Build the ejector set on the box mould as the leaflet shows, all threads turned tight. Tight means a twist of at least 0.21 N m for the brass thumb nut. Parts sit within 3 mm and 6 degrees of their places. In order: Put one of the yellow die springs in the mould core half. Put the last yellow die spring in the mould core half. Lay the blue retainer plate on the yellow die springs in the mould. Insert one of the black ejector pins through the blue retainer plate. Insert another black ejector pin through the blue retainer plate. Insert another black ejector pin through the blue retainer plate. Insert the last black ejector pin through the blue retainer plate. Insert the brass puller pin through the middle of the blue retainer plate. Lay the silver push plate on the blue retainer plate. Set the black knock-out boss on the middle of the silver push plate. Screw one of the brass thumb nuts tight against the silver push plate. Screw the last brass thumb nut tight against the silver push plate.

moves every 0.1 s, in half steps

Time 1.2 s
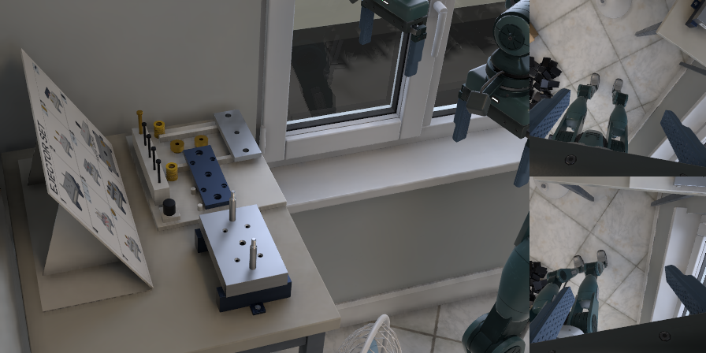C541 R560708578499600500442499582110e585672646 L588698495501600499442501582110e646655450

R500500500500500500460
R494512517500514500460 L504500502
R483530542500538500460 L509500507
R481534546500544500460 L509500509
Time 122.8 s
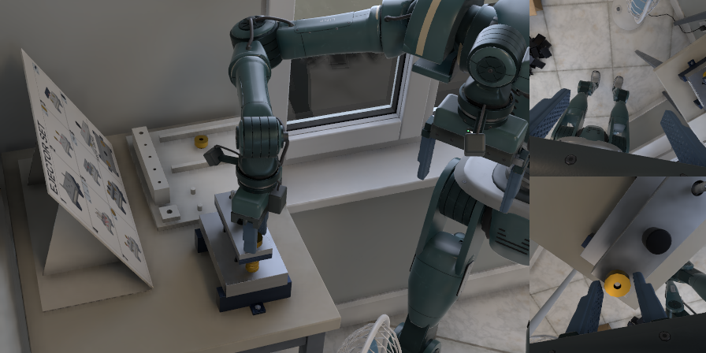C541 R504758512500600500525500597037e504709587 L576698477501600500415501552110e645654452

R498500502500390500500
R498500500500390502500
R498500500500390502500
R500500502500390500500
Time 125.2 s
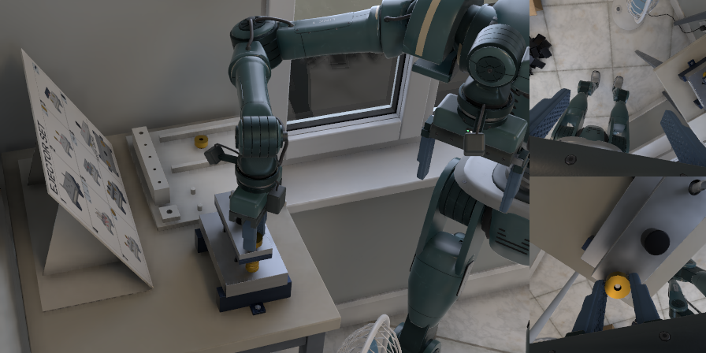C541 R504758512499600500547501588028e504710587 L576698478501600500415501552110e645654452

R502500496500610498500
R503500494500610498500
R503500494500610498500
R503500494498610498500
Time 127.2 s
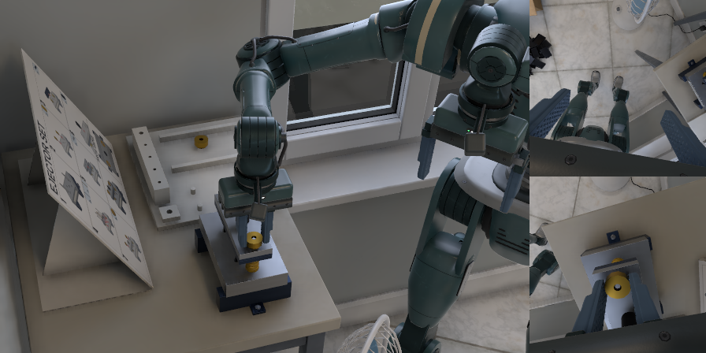C541 R504759513500600500403500476028e507719585 L576698478501600500415501552110e645654452

hold
hold
R498498498500500502510
R498498498500500502509
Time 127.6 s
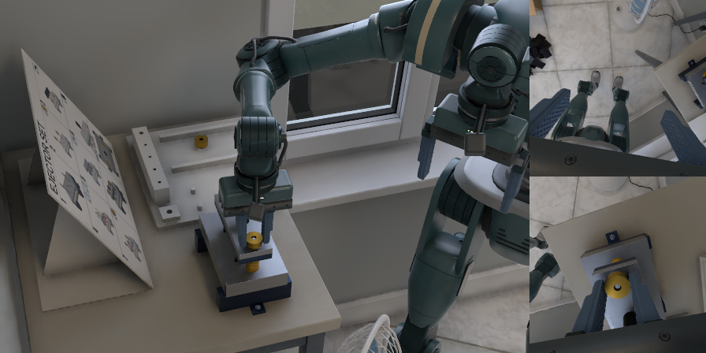C541 R503758512499600500403499477032e507719585 L576698478501600500415501552110e645654452

hold
hold
R500500500500478500500
R500500500500438500500
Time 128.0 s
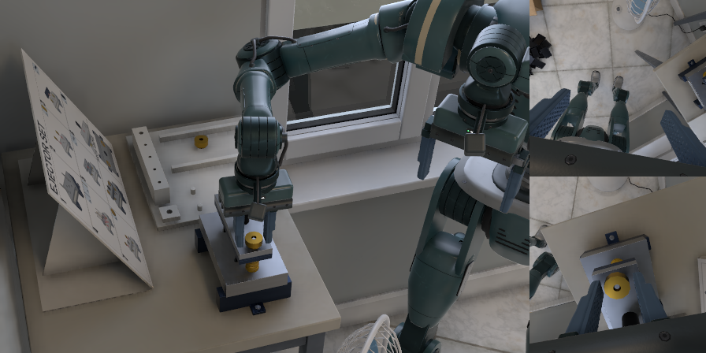C541 R503758512499600500404499471037e507719585 L576698477501600500415501552110e645654452

R498500500500410500500
R498500498500400500500
R500502498500400500500
R500500498500400500500
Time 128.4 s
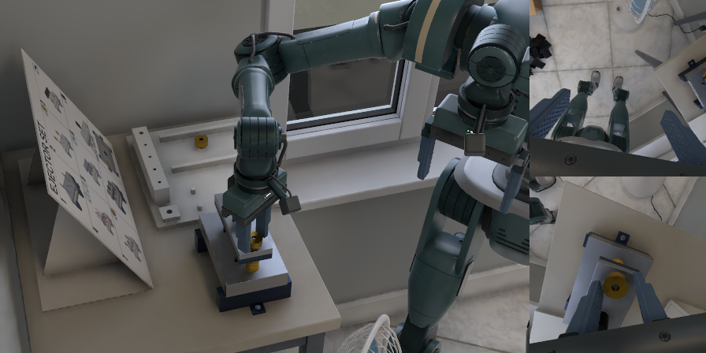C541 R503759512499600500446500416037e506717586 L576698477501600500415501552110e645654452

R500500498500400500500
R500500500500400500500
R500500500500400500500
R502500500500400500500
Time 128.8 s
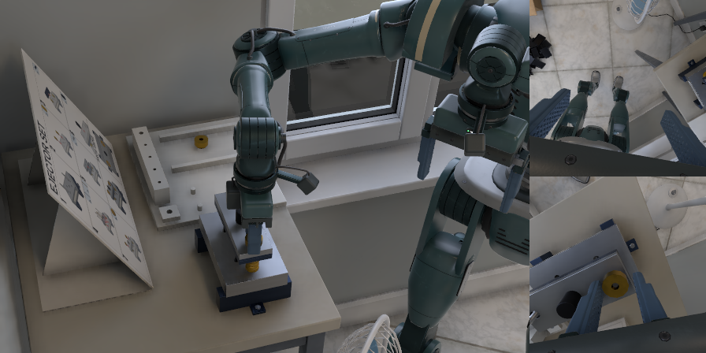C541 R503758512499600500517500402037e505715586 L576698477501600500415501552110e645654452

R502500498500400500500
R500500498500400500500
R500500500500400500500
R502500500500400500500
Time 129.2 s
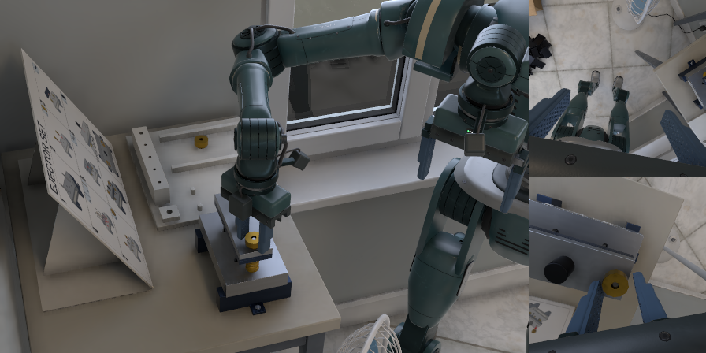C541 R504759512500600500580501440037e505713586 L576698477501600500415501552110e645654452

R502500500498422500500
R500500500498462500500
R500500500
hold
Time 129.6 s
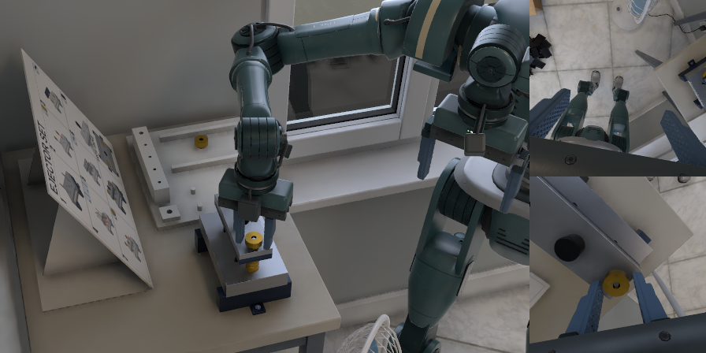C541 R504758512500600500596500471037e504712586 L576698477501600500415501552110e645654452

R500500500500500500463
hold
hold
hold
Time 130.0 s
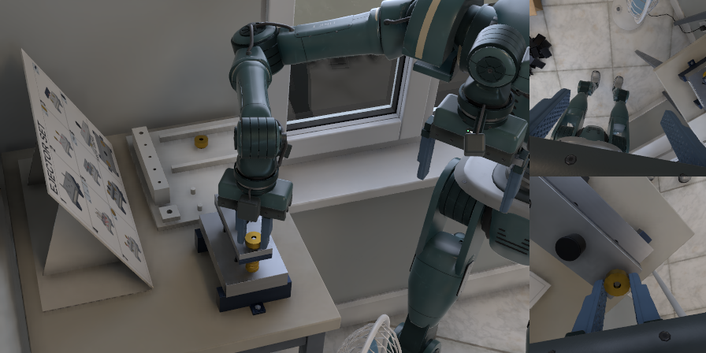C541 R503758512499600500596500471028e504712586 L576698477501600500415501552110e645654452

hold
hold
R502500498500522500500
R502500500500562500500
R502500500500590500500
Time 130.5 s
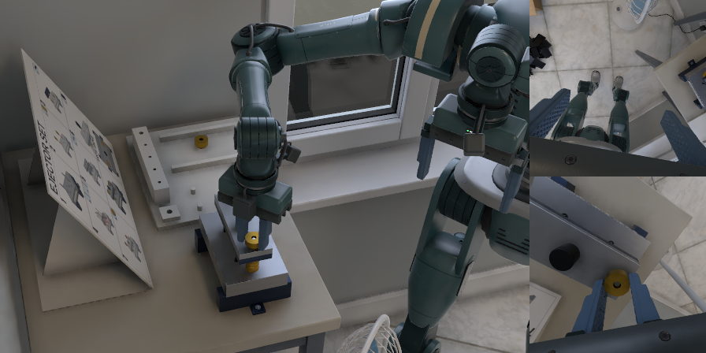C541 R503758512499600500583501445028e505713586 L576698477501600500415501552110e645654452

R502500498500598500500
R502500498500598498500
R502500498500600498500
R502500498500600498500
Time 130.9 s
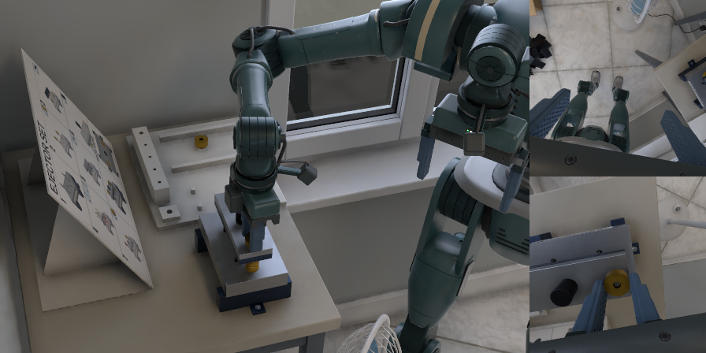C541 R503758512499600500525500403028e505714586 L576698478501600500415501552110e645654452

R502500498500600498500
R504500496500600500500
R504500496498600500500
R504500496498600498500
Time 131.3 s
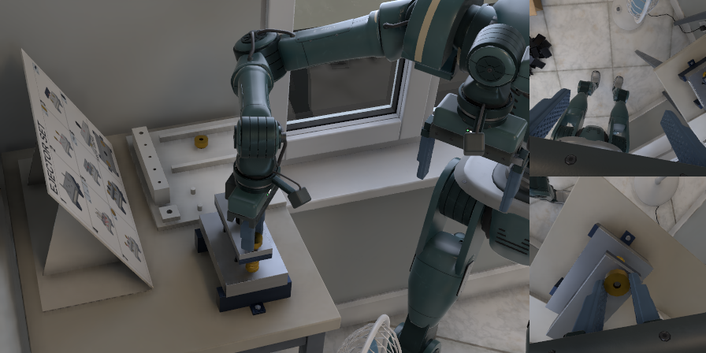C541 R503759513499600501454500411028e506716586 L576698478501600500415501552110e645654452

R502500496498600498500
R503500494498576500500
R503500494498538500500
hold
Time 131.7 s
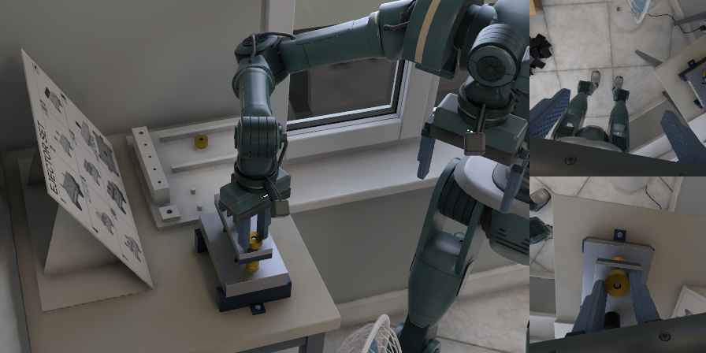C541 R503759513499600501422500438028e506717586 L576698478501600500415501552110e645654452

R501500494
hold
R501500494498506500513
hold
hold
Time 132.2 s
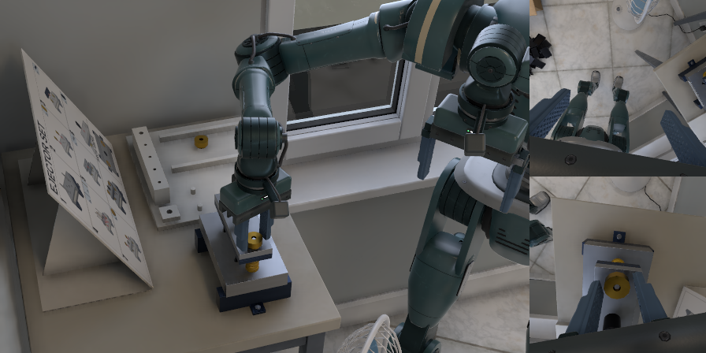C541 R503759512499600500420499439041e506718586 L576698477501600500415501552110e645654452

hold
R500482502
R500452502e492480495
R497428510500492500500e485456504
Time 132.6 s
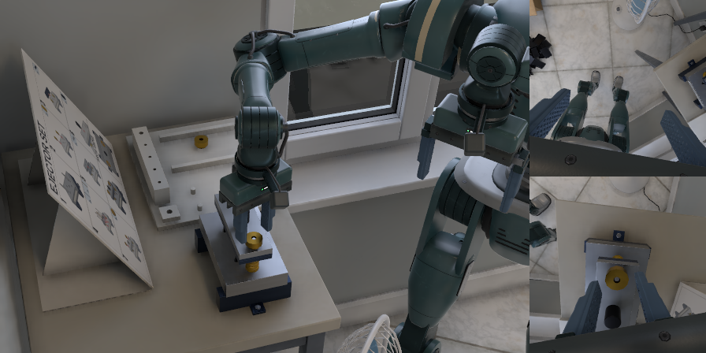C541 R503752512499600500420499439041e506716585 L576698477501600500415501552110e645653452

R491416527500476500500e483436522
R486438555500454500500e492428553
R479486582500430498500
R475520598500416498500
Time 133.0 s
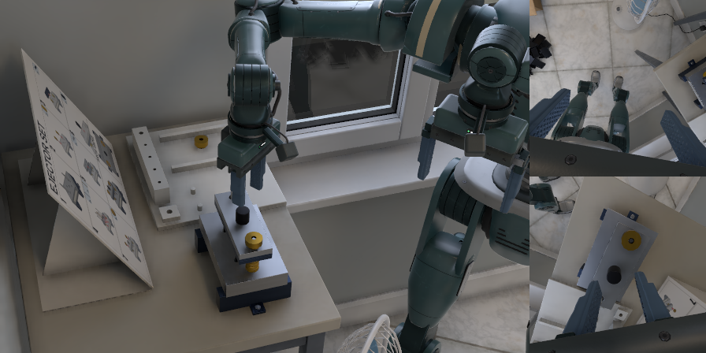C541 R500743526500600500451500413041e504702597 L576698477501600500415501552110e645654452

R473534602500412500500
R475536600500412500500
R475536600500412500500
R473534600500412500500
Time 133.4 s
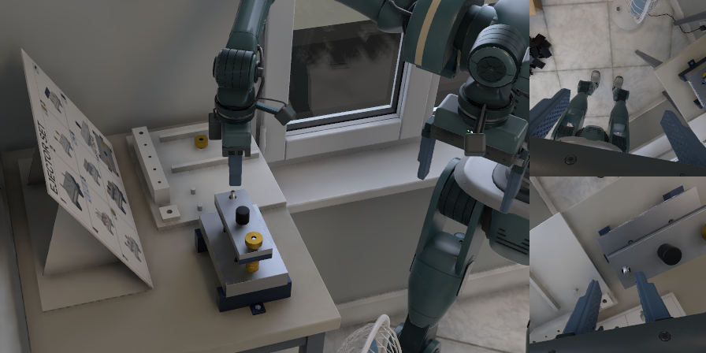C541 R494751548499600500515500401041e513681616 L576698477501600500415501552110e645654452

R473536600498412500500
R473536600498412502500e543446533
R473536600500410502500
R473536600500410502500
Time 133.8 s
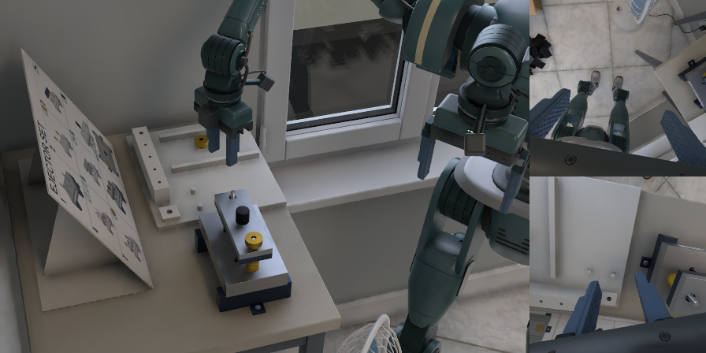C541 R488759569499600500572500431041e522667624 L576698478501600500415501552110e645653452

R473536600500410502500
R473534600500410502500
R473536598500410500500
R473536600500410500500
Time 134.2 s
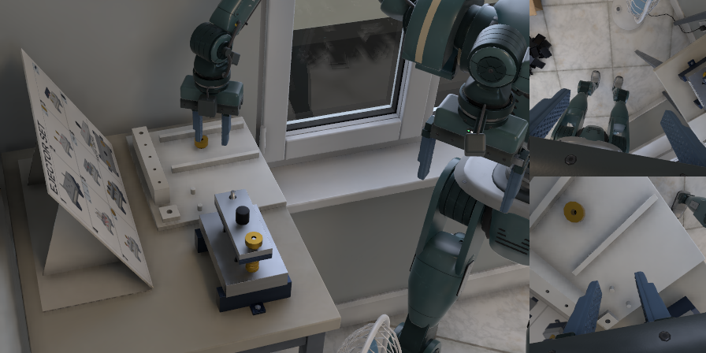C541 R482766591500600500600500490041e527664628 L576698477501600500415501552110e645654452

R473536600500410502500
R474538594500414502500e508524517
R476544586500422502500e502532514
R483542563502442502500
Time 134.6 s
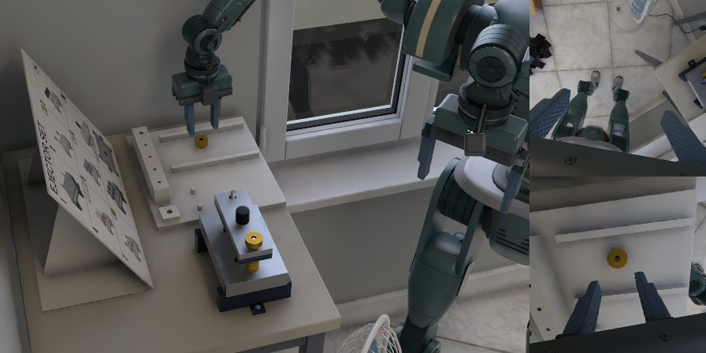C541 R477775611500600499588501547041e529669631 L576698478501600500415501552110e645654452

R491532531502470502500
R497520510502488500500
hold
R500502500500500500500
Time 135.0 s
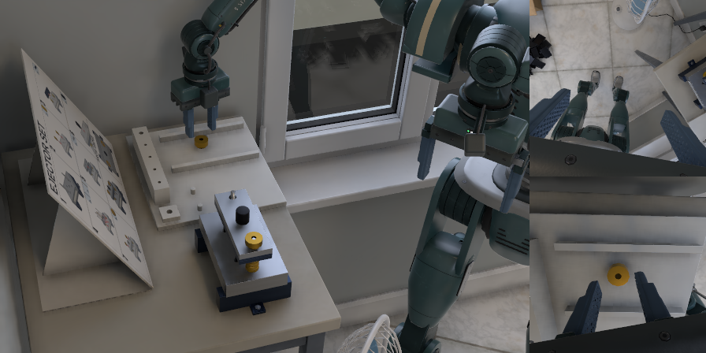C541 R476779613499600500583500555041e527671631 L576698477501600500415501552110e645654452

hold
hold
R502508500
R502518498
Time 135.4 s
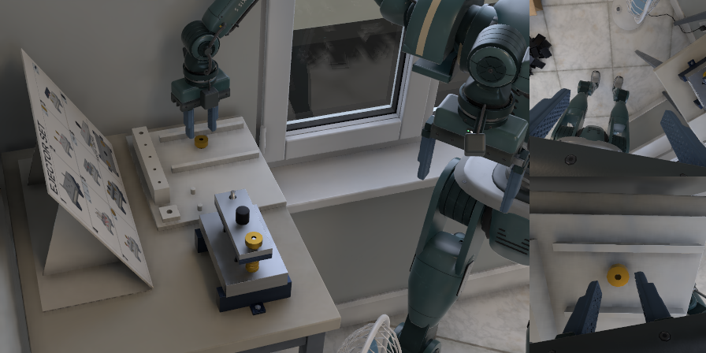C541 R476780613499600500584501555041e527672631 L576698477501600500415501552110e645654452

R500526498
R500528500
R500524500
R500516500
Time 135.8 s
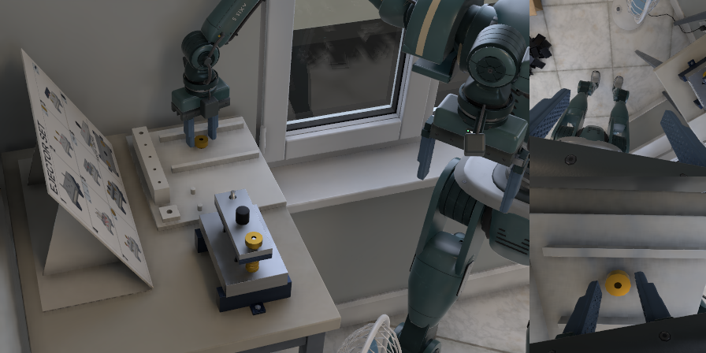C541 R476785613499600500584501555041e524674629 L576698477501600500415501552110e645654452

R500510500
hold
hold
R500498500500500500460
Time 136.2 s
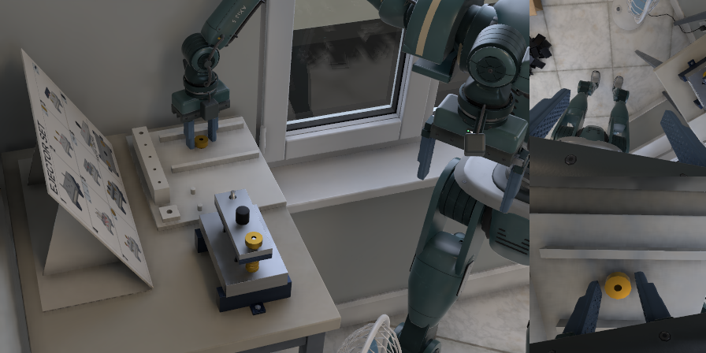C541 R476786613499600500584501555039e524675629 L576698477501600500415501552110e645654452

hold
hold
hold
hold
hold
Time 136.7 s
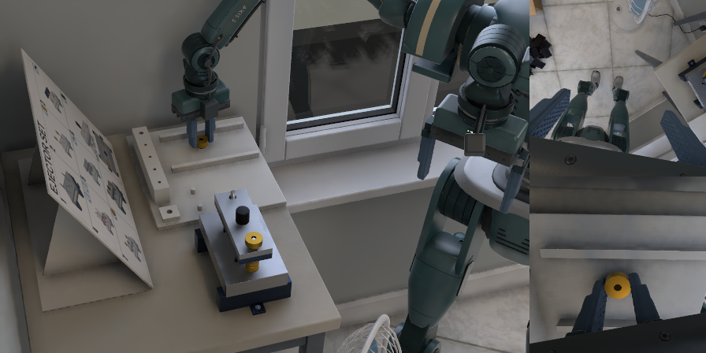C541 R476786613499600500584501555028e524675629 L576698477501600500415501552110e645654452

R504480480500484500500
R511458459500466500500
R517448437500446500500
R521450420500432500500
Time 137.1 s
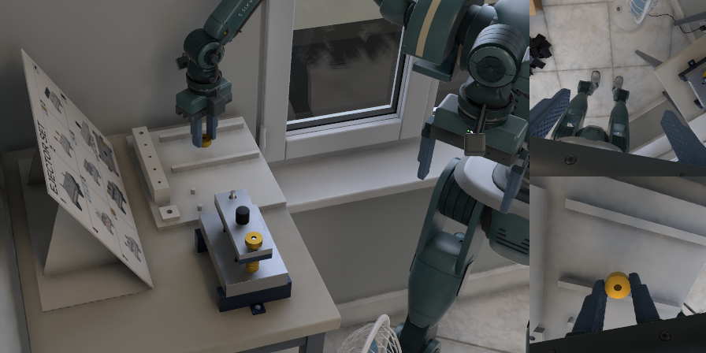C541 R479778603499600500563501577028e526671630 L576698477501600500415501552110e645654452

R522452412500426500500e508494505
R522452412500424500500
R522452412500424500500
R524454412500426500500
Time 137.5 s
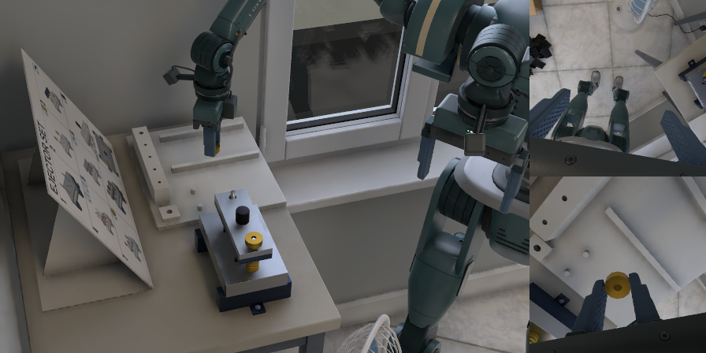C541 R483767584499600500512500599028e526670630 L576698478501600500415501552110e645654452

R522454412498426500500
R522454412498426500500
R522454412500426500500
R522452414500424500500
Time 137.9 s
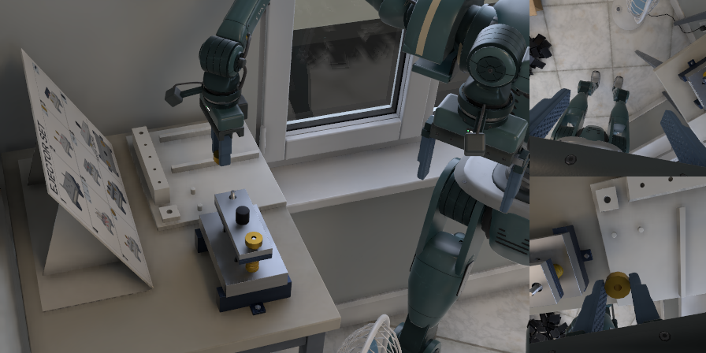C541 R488757565499600500457500590028e522674627 L576698478501600500415501552110e645654452

R522452414500424500500
R522454414500426500500
R519464418500430500500
R516476427500438500500
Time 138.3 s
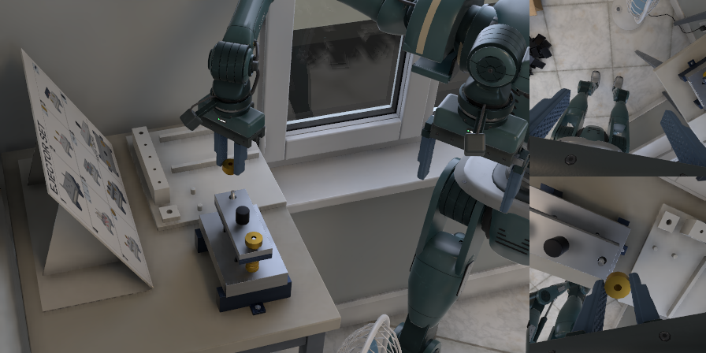C541 R493748546500600500416499555028e515682619 L576698477501600500415501552110e645654452

R511496453500460500500
R504510480498484500500
R500512496
R500504500500500500500
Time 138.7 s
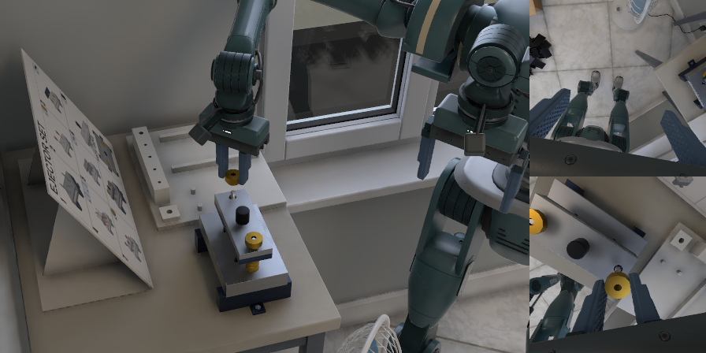C541 R494749542500600500410500544028e511686615 L576698478501600500415501552110e645654452

hold
hold
R500514500
R500526500
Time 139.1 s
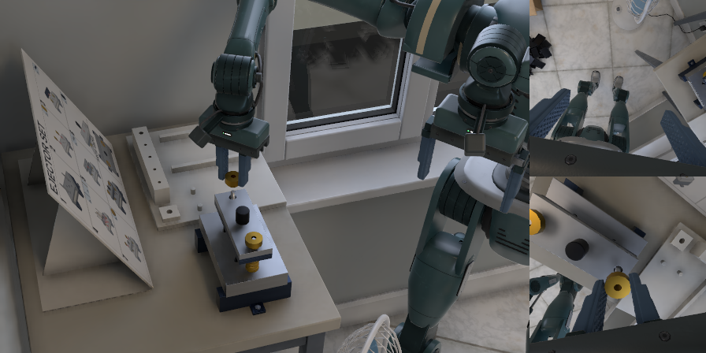C541 R494751542500600500410500544028e511686615 L576698478501600500415501552110e645654452

R500530500
R500526500
R500522500
R500518500
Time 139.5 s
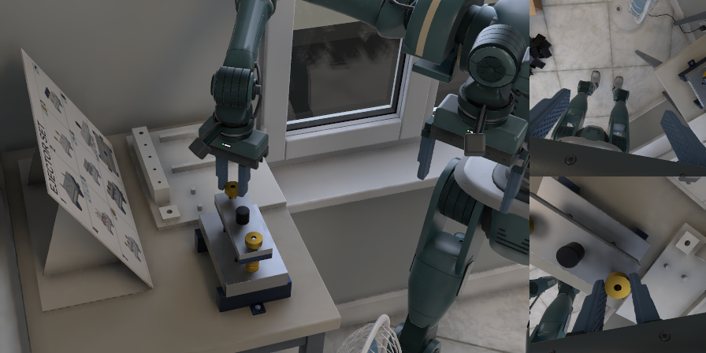C541 R494757542500600500410500544028e511687614 L576698477501600500415501552110e645654452

R500510500
hold
hold
R500506500500546500500
R502506500500592500500
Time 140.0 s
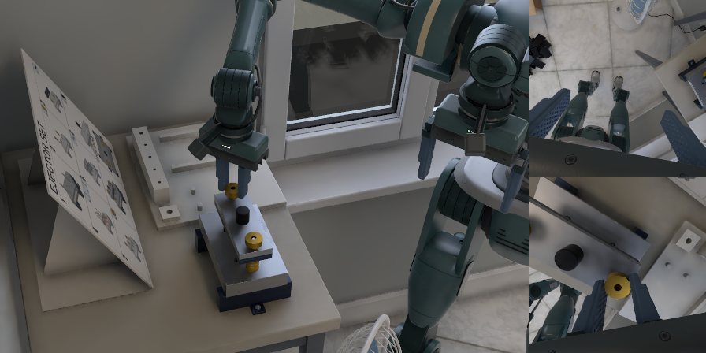C541 R494757542500600500416500555028e511687614 L576698478501600500415501552110e645654452

R502506500500610500500
R502506500500610500500
R502506498500612498500
R502506498500612498500
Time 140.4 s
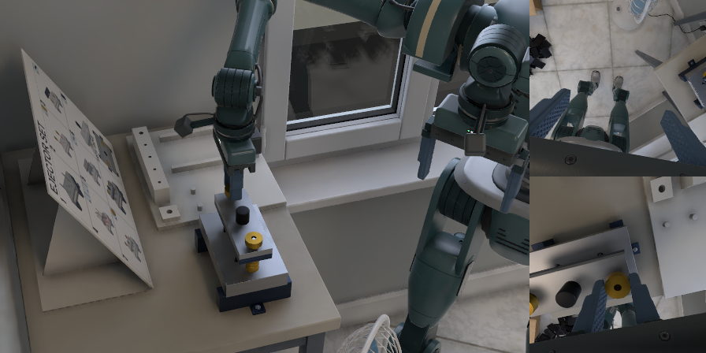C541 R494757542499600500482500598028e511687614 L576698478501600500415501552110e645654452

R504506498500612498500
R504506496500612498500
R502506496500612498500
R502506496500612498500
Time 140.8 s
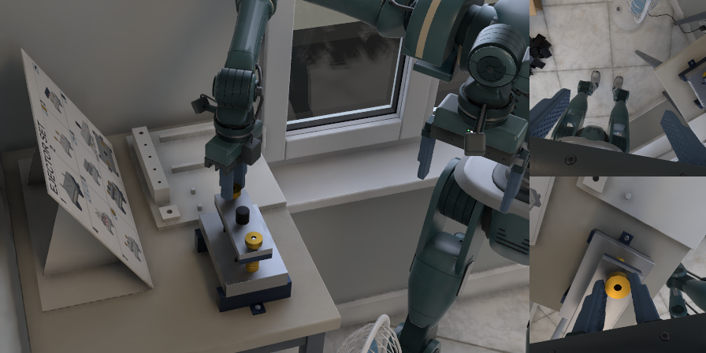C541 R494757542499600500561501580028e511687614 L576698478501600500415501552110e645654452

R502506496500612498500
R503506494498612498500
R501506494498612498500
R501506494498610498500
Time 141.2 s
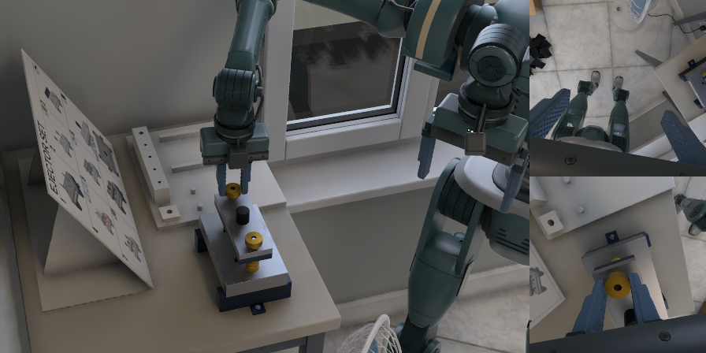C541 R494757542499600500600501509028e510687613 L576698478501600500415501552110e645654452

R501506494498610498500
R499506494498612498500
R499506494498612498500
R499506494498612498500
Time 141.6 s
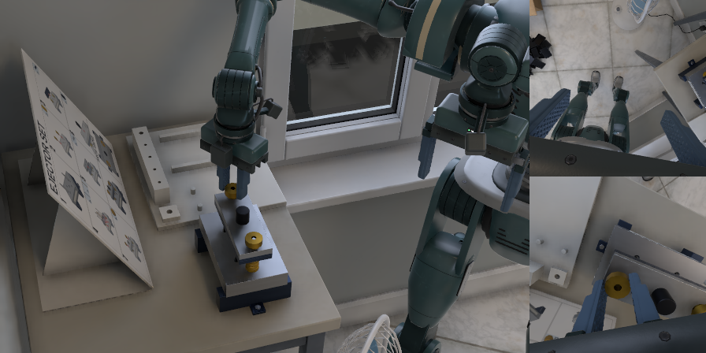C541 R494757542499600501575501433028e510687613 L576698478501600500415501552110e645654452

R496506496498614498500
R496506496498612500500
R496506496498612500500
R496506496498612500500
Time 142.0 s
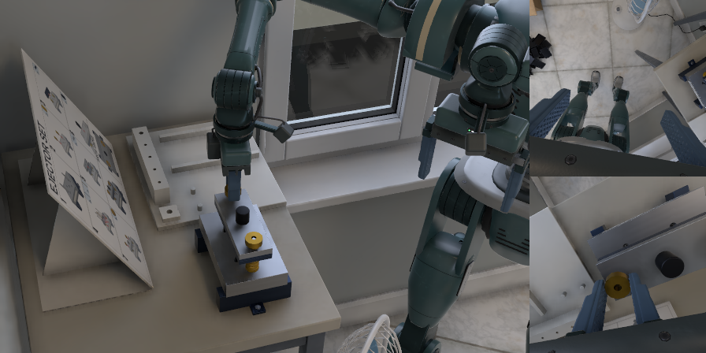C541 R494757542499600501502501400028e510687613 L576698478501600500415501552110e645654452

R496506498498612500500
R496506498500612500500
R496506498500612500500
R496506500500614500500
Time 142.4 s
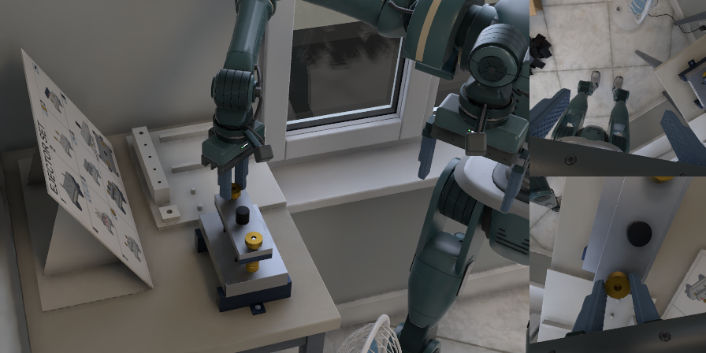C541 R494757542500600500428500431028e510687613 L576698478501600500415501552110e645654452

R498506500500614500500
R498504500500604500500
R498504500500566500500
hold
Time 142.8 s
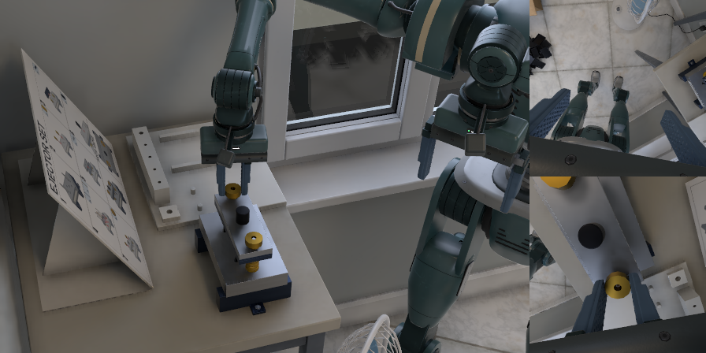C541 R494757542499600500400499493028e510687613 L576698478501600500415501552110e645654452

R498504500500506500500
hold
hold
R498506500500500500510
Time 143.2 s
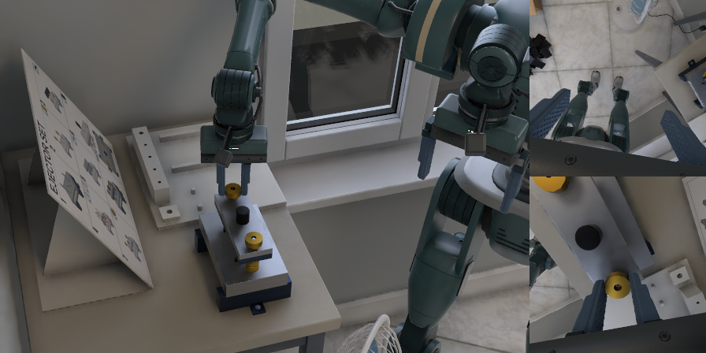C541 R494757542499600500400499495028e510687613 L576698478501600500415501552110e645654452

R498506500500500500509
hold
hold
R500498500500492500500
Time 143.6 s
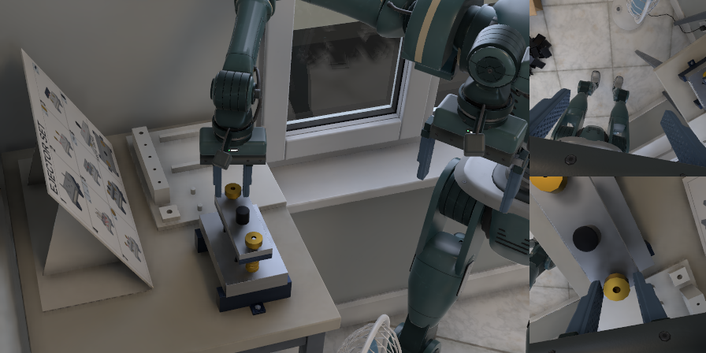C541 R494758542499600500400499495037e510687613 L576698477501600500415501552110e645654452

R500498500500454500500
R500500500500414500500
R498500500500394500500
R498500498500390502500
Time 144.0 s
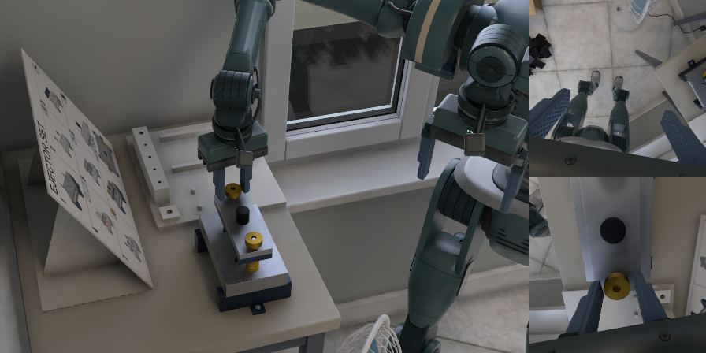C541 R494758542500600500416500445037e510687613 L576698477501600500415501552110e645654452

R500500498498390502500
R500500498498390500500
R500498498500390500500
R500500498500390500500
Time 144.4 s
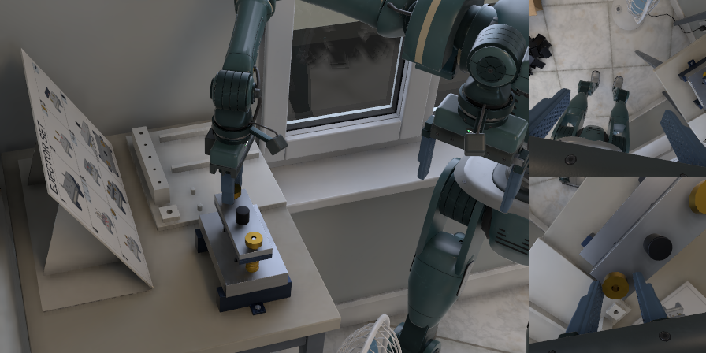C541 R494758541500600500483500401037e510687613 L576698478501600500415501552110e645654452

R500500500500390502500
R500500500500388502500
R502500498500390500500
R502500498500390500500
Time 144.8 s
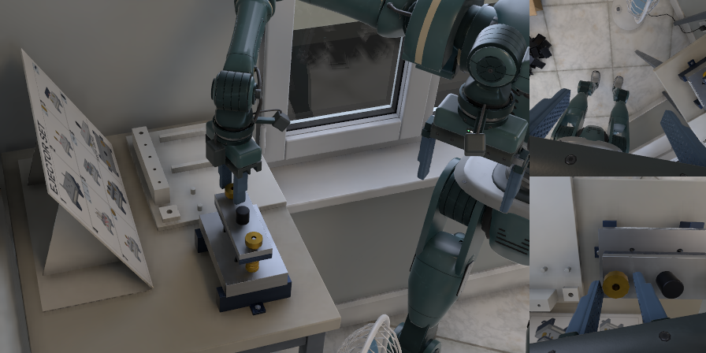C541 R494758541499600500561501421037e510687613 L576698478501600500415501552110e645654452

R502500500498390500500
R502500500498390500500
R502500500500390502500
R502500500500390502500
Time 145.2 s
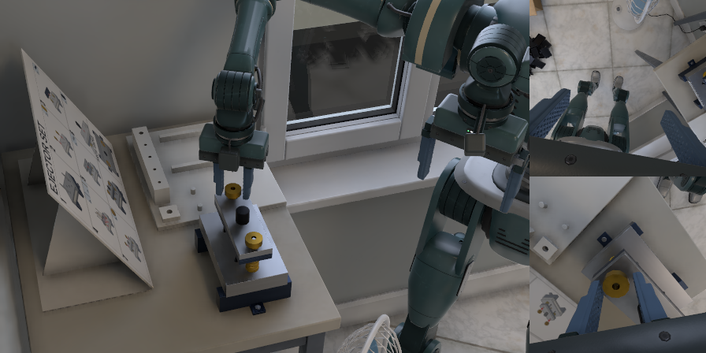C541 R494758541499600500600501491037e510687613 L576698478501600500415501552110e645654452

R500500502500390500500
R500500502500388500500
R502500502500390500500
R502500500500390500500
